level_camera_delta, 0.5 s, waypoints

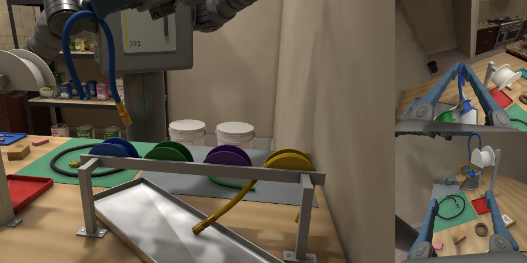R -486 131 764, 89 22 -39, -39 -1 -92, 124. L -151 -20 520, -57 24 -79, -75 23 62, 7. Camera 1191, 0 32 95, 100 0 0

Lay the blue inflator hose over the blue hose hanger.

R501500500 L504501503483545493493
